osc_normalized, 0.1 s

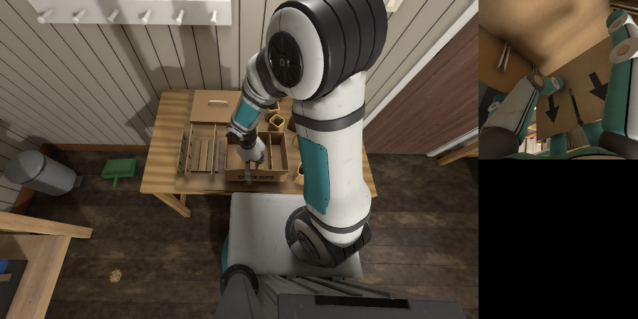R 362 137 129, 1 -25 -97, 3 -97 25, 0, tips 0 -2 143, 89 -29 145, 4 9 151, -6 9 148, -90 -29 145. Base. Camera 2 191 902, 42 1 -91, 4 -100 0

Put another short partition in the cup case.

[-0.004, 0.000, -0.008, 0.002, -0.023, 0.002, 0.85, 0.000, 0.000, 0.000, 0.000, 0.000, 0.000, 0.000, 0.000, 0.000, 0.000, 0.000, 0.000, 0.000, 0.000, 0.000, 0.000, 0.000, 0.000]
